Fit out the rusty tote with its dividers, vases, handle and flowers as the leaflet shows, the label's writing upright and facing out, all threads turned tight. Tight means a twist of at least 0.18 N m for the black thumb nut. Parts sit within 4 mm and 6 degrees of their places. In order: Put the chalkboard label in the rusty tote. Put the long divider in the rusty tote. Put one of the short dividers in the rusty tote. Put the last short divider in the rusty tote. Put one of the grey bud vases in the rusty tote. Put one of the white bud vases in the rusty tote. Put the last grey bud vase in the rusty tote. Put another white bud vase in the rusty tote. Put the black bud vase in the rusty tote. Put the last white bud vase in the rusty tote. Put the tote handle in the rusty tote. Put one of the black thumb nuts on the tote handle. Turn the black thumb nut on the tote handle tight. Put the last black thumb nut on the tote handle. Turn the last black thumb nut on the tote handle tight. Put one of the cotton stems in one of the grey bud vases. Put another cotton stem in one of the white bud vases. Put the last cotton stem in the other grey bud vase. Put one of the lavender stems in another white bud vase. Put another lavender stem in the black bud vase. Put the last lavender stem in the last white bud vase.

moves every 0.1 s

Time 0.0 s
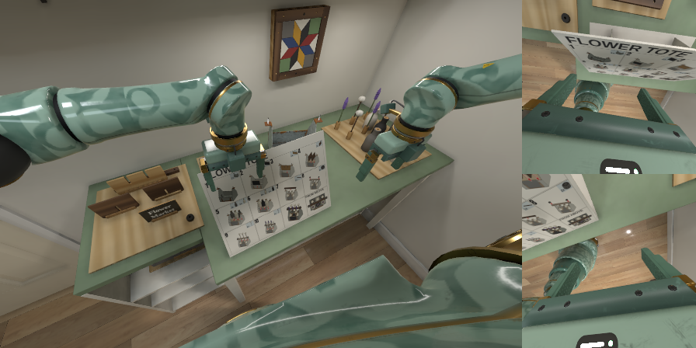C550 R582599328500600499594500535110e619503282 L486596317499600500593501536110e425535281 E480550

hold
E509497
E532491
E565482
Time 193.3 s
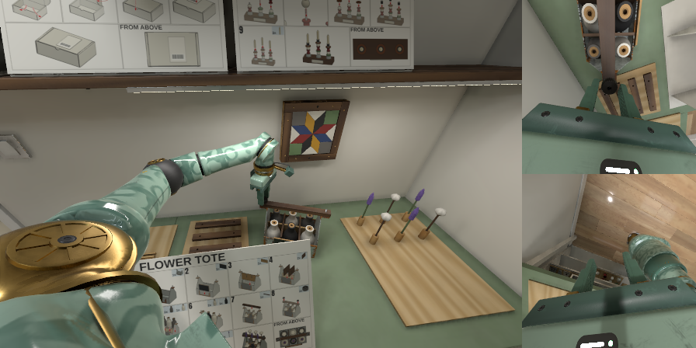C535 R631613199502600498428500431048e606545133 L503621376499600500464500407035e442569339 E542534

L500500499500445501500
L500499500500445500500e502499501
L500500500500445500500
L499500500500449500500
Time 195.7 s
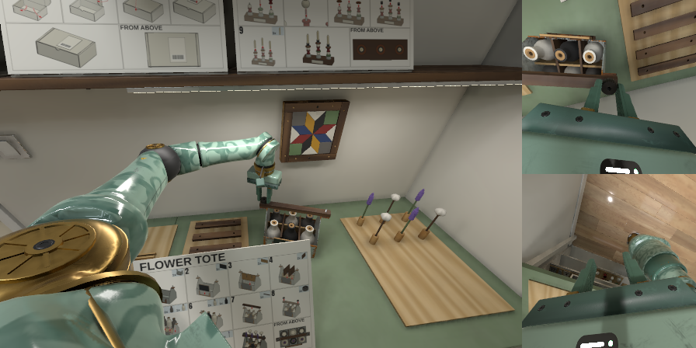C535 R631613199502600498428500431048e606545133 L504621376499600499412499547026e441559341 E542534

L500499500500555500500
L500499500500556500500
L500499500500556500500
L499499500500555500500
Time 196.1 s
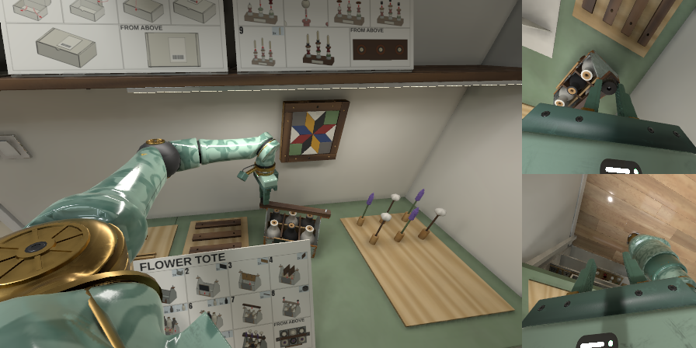C535 R631613199502600498428500431048e606545133 L504621376499600499475500597026e442557342 E542534

L499499501500555500500
L499499501500555500500
L500499501499555500500
L500499500499555500500
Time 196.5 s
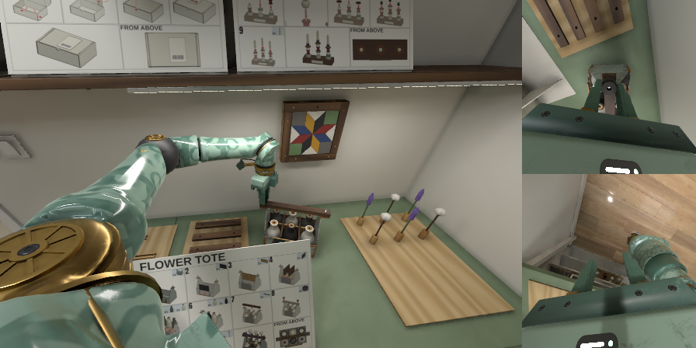C535 R631613199502600498428500431048e606545133 L504621376499600499553501585026e442554342 E542534

L500499500500555500500
L500499500500555500500
L500499500500555500500
L500499500500555500500
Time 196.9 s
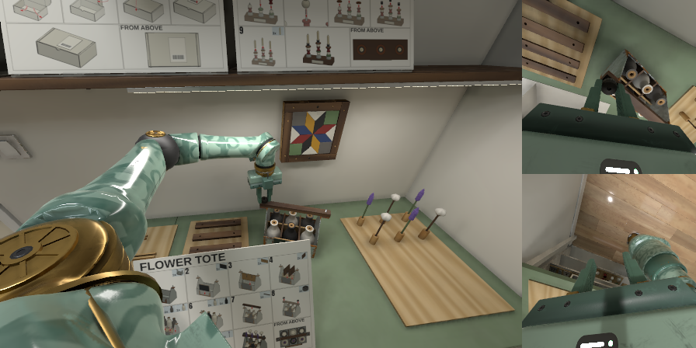C535 R631613199502600498428500431048e606545133 L504621376499600500598501518026e442552342 E542534

L500499500500548500510
L500499500500510500509
L500499500500468500500
L500500500500448500500
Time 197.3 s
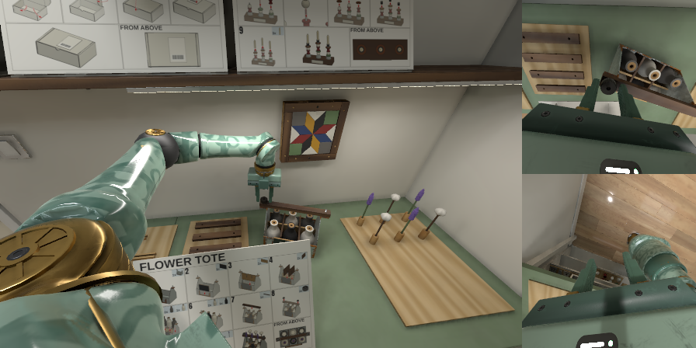C535 R631613199502600498428500431048e606545133 L504621376499600500600501502035e442552342 E542534

L499500500500445500500
L499500500500445500500
L500500500500444500500
L500500499500445500500
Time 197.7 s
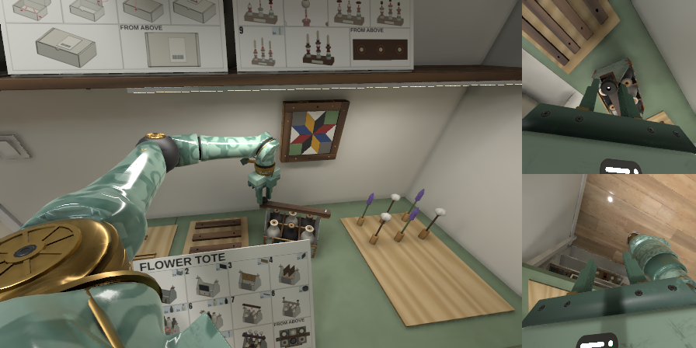C535 R631613199502600498428500431048e606545133 L504621376499600499566501575035e442554342 E542534

L500500499501445500500
L499499500501445500500
L499499500500445500500
L500500500500445500500
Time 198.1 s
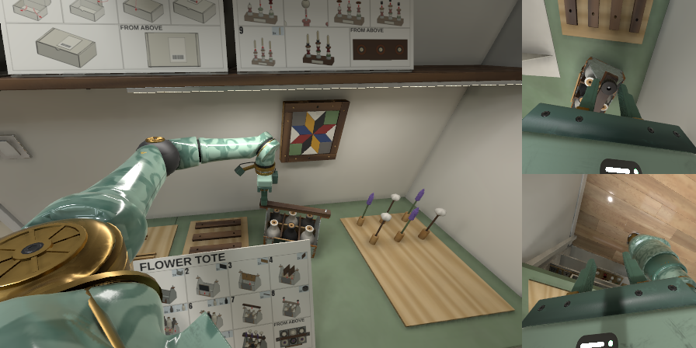C535 R631613199502600498428500431048e606545133 L504621376499600499490500600035e442556342 E542534

L500500500501445500500
L500500500501445500500
L499500499500445500500
L499500499500445500500
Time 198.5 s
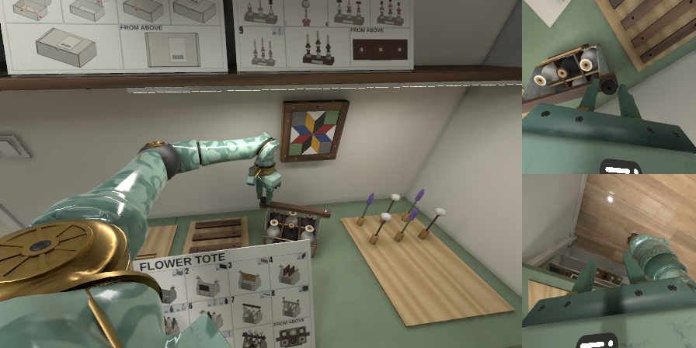C535 R631613199502600498428500431048e606545133 L504621376499600500421499561035e441559341 E542534

L500499500500445500500
L500500500500445500500
L500500500500445501500
L500500499500445501500
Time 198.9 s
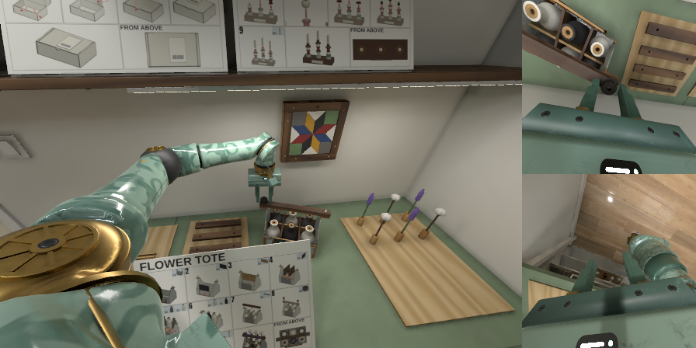C535 R631613199502600498428500431048e606545133 L503621376499600499400499493035e442562341 E542534

L500500499501445500500
L500500500501445500500
L499500500500445500500
L499500500500445500500
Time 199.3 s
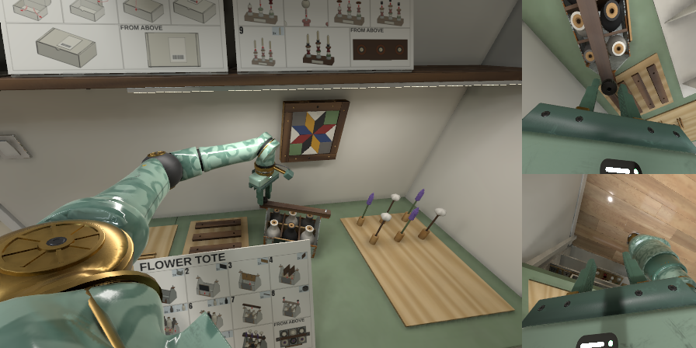C535 R631613199502600498428500431048e606545133 L504621376499600500445499416035e442565340 E542534

L500499500500445500500
L500499499500445500500
L500500499500445500500
L500500500500445500500
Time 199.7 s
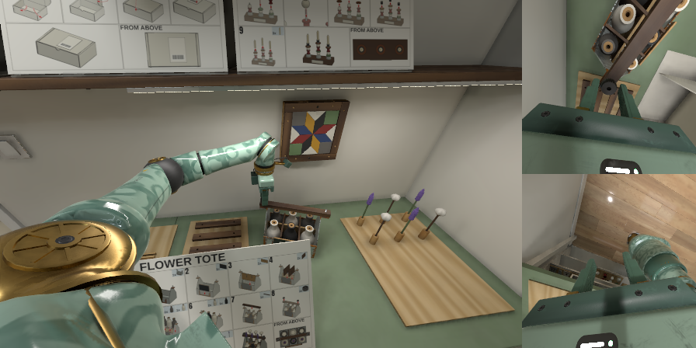C535 R631613199502600498428500431048e606545133 L504621376499600500524500403035e442568339 E542534

L499500500500449500500
L499500500500468500500
L500500500500488500500
hold
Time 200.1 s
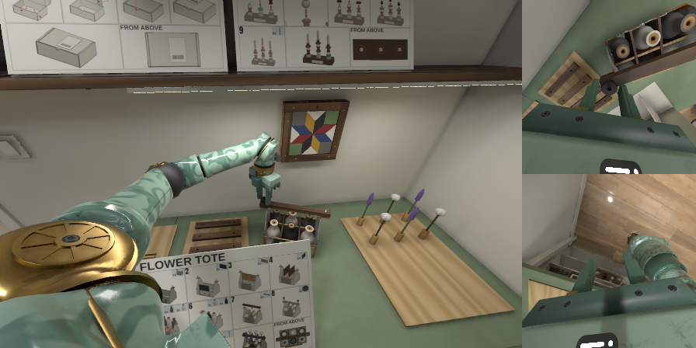C535 R631613199502600498428500431048e606545133 L504621376499600500568500426035e443571339 E542534

hold
L500499499500524500465
L500499498500546500500
L500499499500555500500
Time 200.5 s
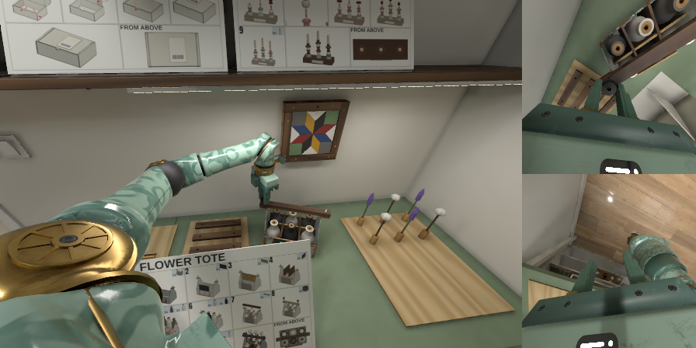C535 R631613199502600498428500431048e606545133 L504621376499600500549500413026e442569339 E542534

L500499499500555500500
L500499499500555500500
L500499499500556500500
L500499499500555500500
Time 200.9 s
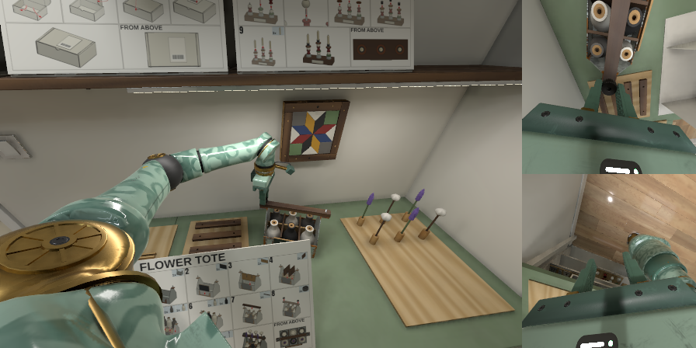C535 R631613199502600498428500431048e606545133 L504621376499600500460499409026e442565340 E542534

L500499499500555500500
L500499499500555500500
L500499499500555500500
L500499499499555500500
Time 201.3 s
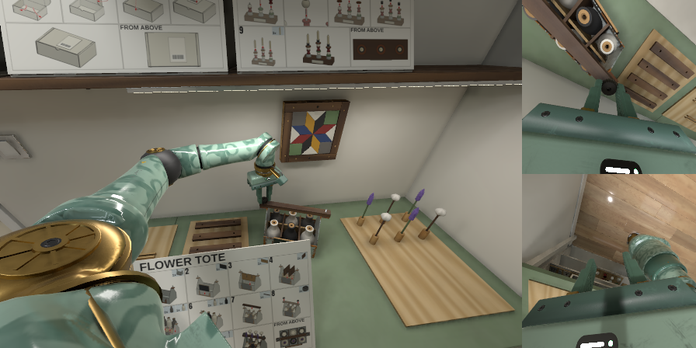C535 R631613199502600498428500431048e606545133 L504622376499600500406499467026e441562341 E542534

L500499499499555500500
L500499499500555500500
L500499499500555500500
L500499499500555500500
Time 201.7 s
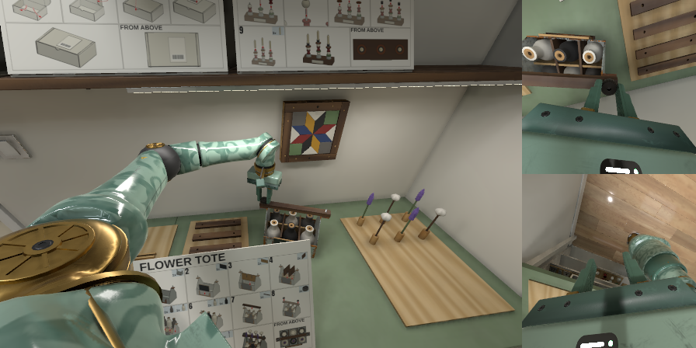C535 R631613199502600498428500431048e606545133 L504622376499600500407499537026e441559341 E542534

L500499499500555500500
L500499499500556500500
L500499499500556500500
L501499499500555500500
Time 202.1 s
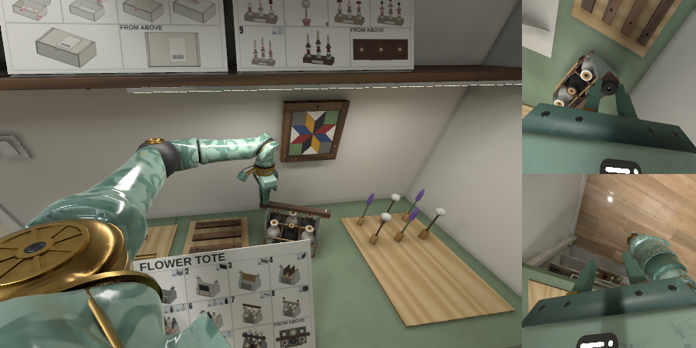C535 R631613199502600498428500431048e606545133 L504622376499600500474500597026e441556341 E542534

L501499499500555500500
L501499499499555500500
L500499499499555500500
L500499499500555500500
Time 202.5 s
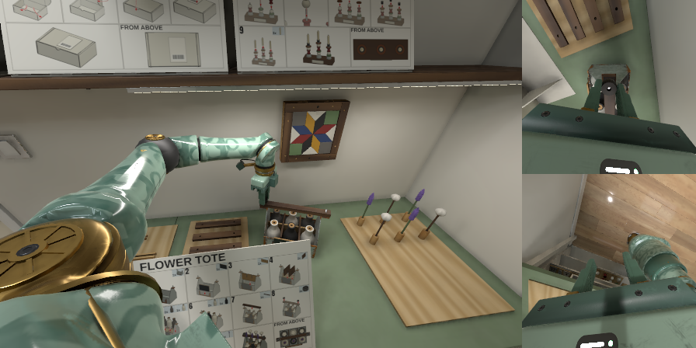C535 R631613199502600498428500431048e607545133 L504622376499600500553501585026e442554342 E542534

L500499499500555500500
L501499499499556500500
L501499499500556500500
L501499499500555500500
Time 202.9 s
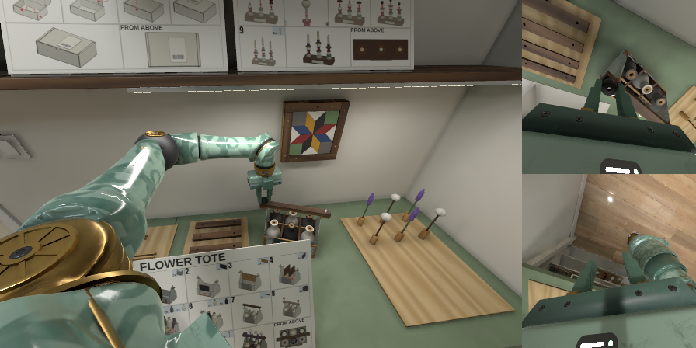C535 R631613199502600498428500431048e607545133 L504622376499600500596501528026e442552342 E542534

L501499499500547500510
L501499499500510500509
L500499499500469500500
L499500500500448500500
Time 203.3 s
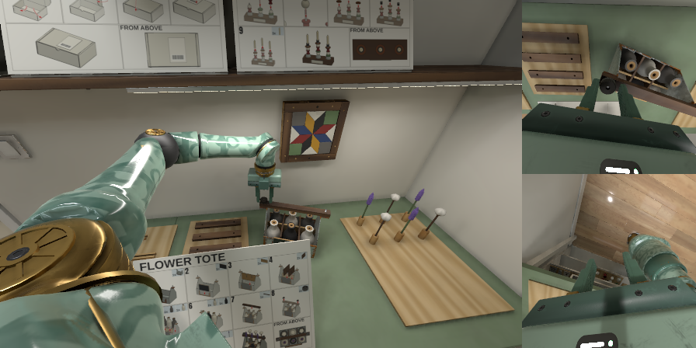C535 R631613199502600498428500431048e606545133 L504621375499600500600501501035e442552342 E542534

L499500501500444500500
L499499500500445500500
L499500499500445500500
L500500500500445500500
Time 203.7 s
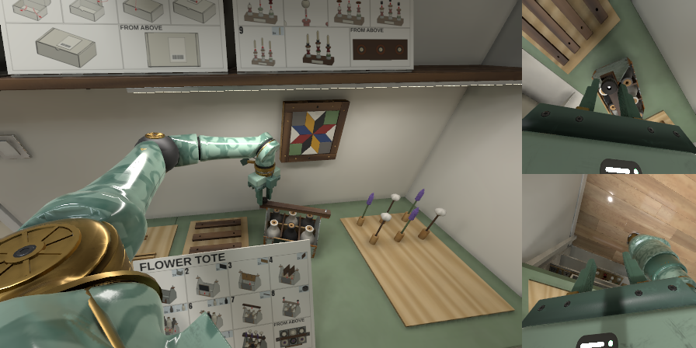C535 R631613199502600498428500431048e606545133 L504622375499600500567501575035e442554342 E542534

L500500500500445500500
L500499500500445500500
L499500500500445500500
L499500500501445500500
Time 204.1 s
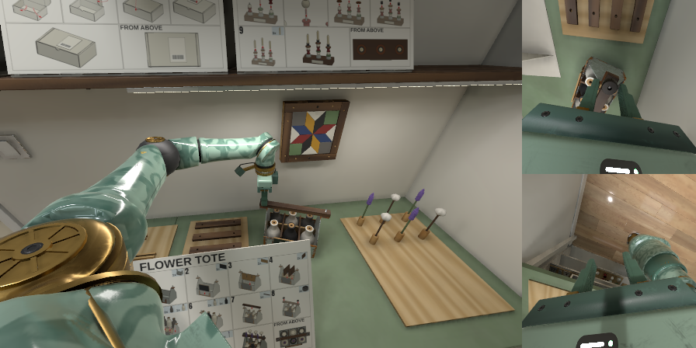C535 R631613199502600498428500431048e606545133 L504622375499600499491501600035e442556342 E542534

L500500500501445500500
L500499500500445500500
L500499499500444500500
L499500499500445500500
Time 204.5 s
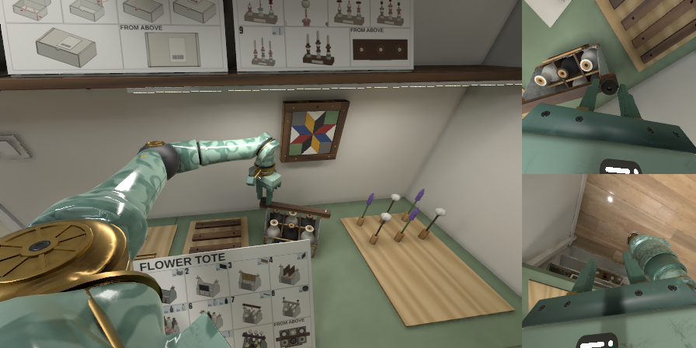C535 R631613199502600498428500431048e606545133 L504621375499600500420499561035e441559341 E542534

L500500500500445500500
L500500500500445500500
L500500500500445500500
L499500500500445501500
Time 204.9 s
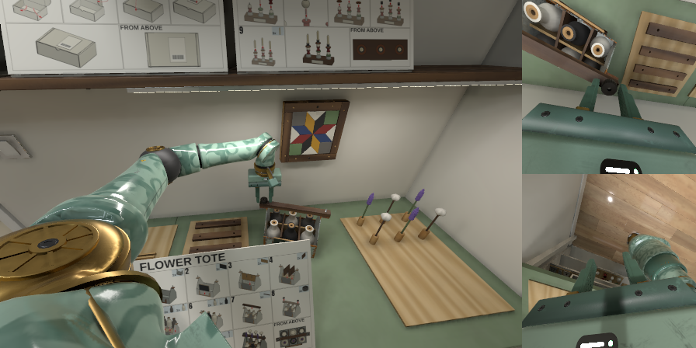C535 R631613199502600498428500431048e606545133 L504622376499600500401499483035e441562341 E542534

L499500499500445501500
L500499499501445500500
L500500500501445500500
L500500500500445500500
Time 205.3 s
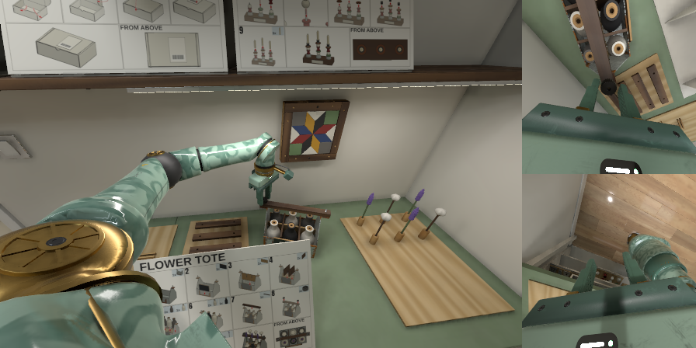C535 R631613199502600498428500431048e606545133 L504622376499600500445499416035e442565340 E542534

L500500500500445500500
L499500499500445500500
L499500500500445500500
L500500500500445500500
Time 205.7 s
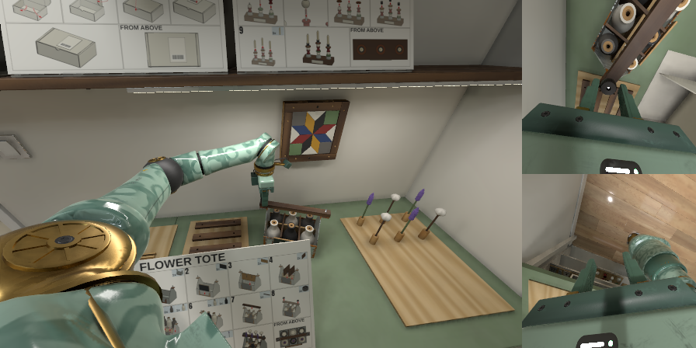C535 R631613199502600498428500431048e606545133 L503622375499600500514500401035e442568339 E542534

L500500500500449500500
L500499499500468500500
L500499499500488500500
hold
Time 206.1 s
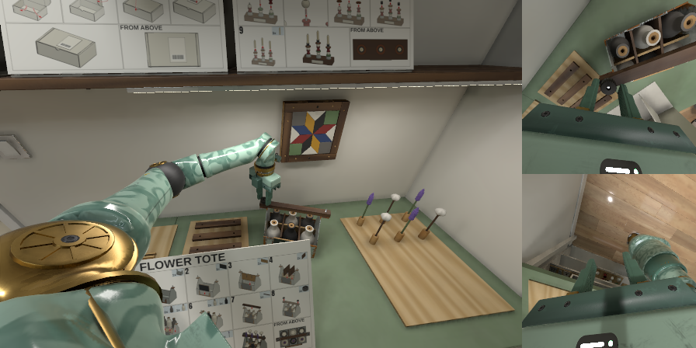C535 R631613199502600498428500431048e606545133 L504621375499600500568501426035e443570339 E542534

hold
L499500501500524500465
L499500501500546500500
L500499500500555500500
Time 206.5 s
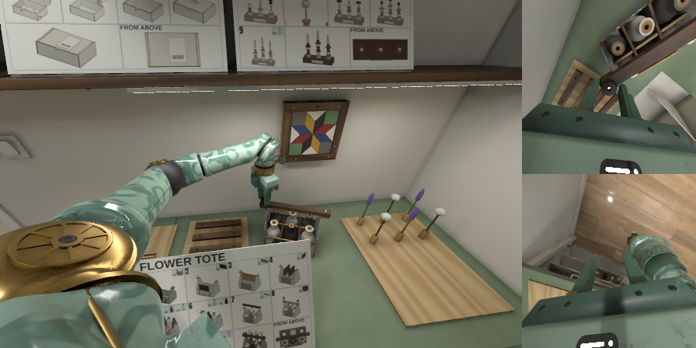C535 R631613199502600498428500431048e606545133 L504622376499600500549500413035e442569339 E542534

L500500500500555500500
L500500500500555500500
L500500500500555500500
L500499500499555500500
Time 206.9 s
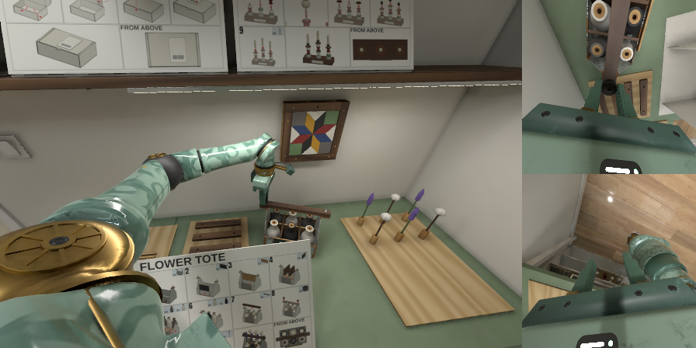C535 R631613199502600498428500431048e607545133 L504622376499600500460500408026e442565340 E542534

L500499500499555500500
L500499500500555500500
L500499500500555500500
L500499500500555500500
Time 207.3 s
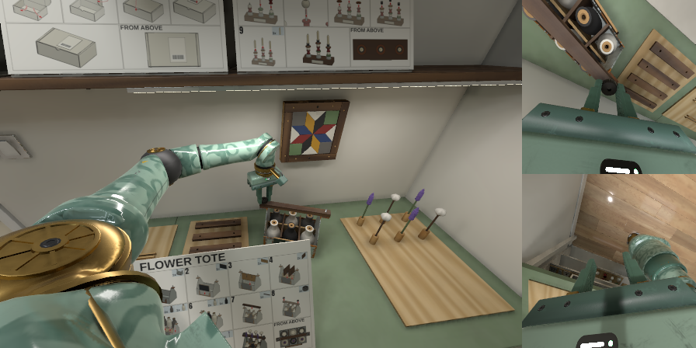C535 R631613199502600498428500431048e606545133 L504622376499600500406499467026e442562341 E542534

L500499500500555500500
L500499500500555500500
L500499500500555500500
L500499500500555500500
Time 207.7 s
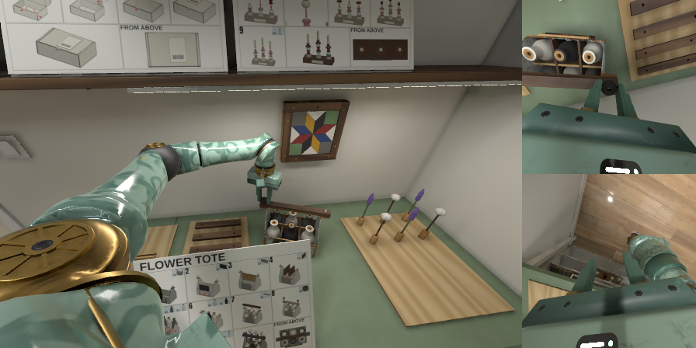C535 R631613199502600498428500431048e606545133 L504622376499600500412499547026e442559341 E542534

L500499500500555500500
L500499500499555500500
L500499500499555500500
L500499500500555500500
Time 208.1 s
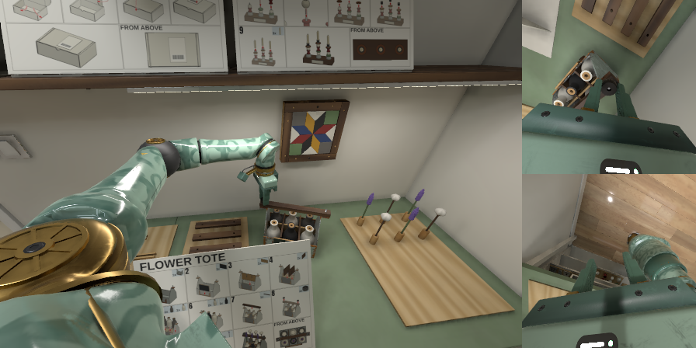C535 R631613199502600498428500431048e606545133 L504622376499600500474500597026e442556342 E542534

L500499500500555499500
L500499500500555499500
L500499500500556500500
L500499500500556500500
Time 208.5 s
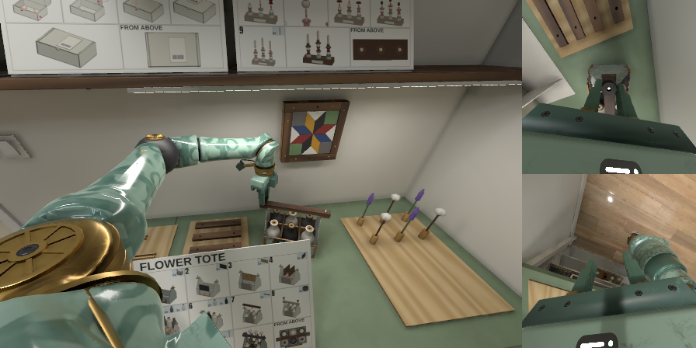C535 R631613199502600498428500431048e606545133 L504622376499600500553500585026e442554342 E542534

L500499500500555500500
L500499500500555500500
L500499500500555500500
L500499500500555501500
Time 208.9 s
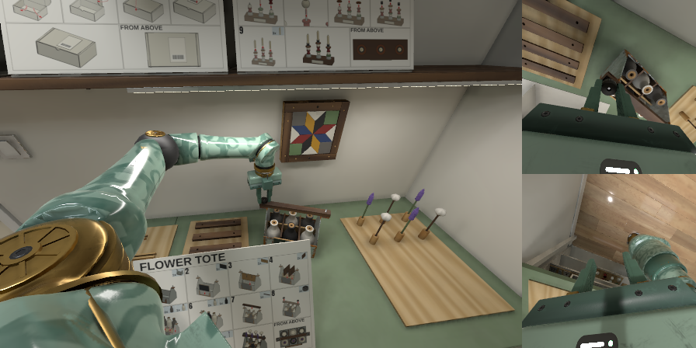C535 R631613199502600498428500431048e606545133 L504622376499600500598501518026e442552342 E542534

L500499500500547501510
L500499500500509500509
L500500500500469500500
L499500499500449500500
